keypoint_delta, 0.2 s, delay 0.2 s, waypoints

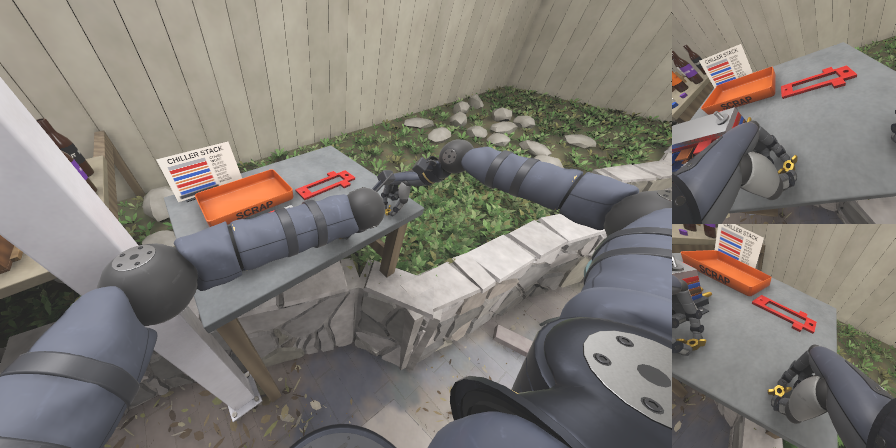R 150 451 544, -23 96 -18, -61 0 79, 6, tips 15 30 125, 16 59 126, 7 44 69, -10 41 61, -22 40 56. L 12 452 448, 19 96 23, 77 1 -64, 6, tips 16 -31 124, 16 -60 126, 7 -44 67, -10 -42 59, -22 -40 54. Base. Camera 467, 0 69 73, 100 0 0

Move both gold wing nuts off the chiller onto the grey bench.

R500494499504500496497501505t500496500i499505500m500500500r500500500l500500500 L500494501504500495497501502t500504500i500496500m500500500r500500500l501500501 B500500501
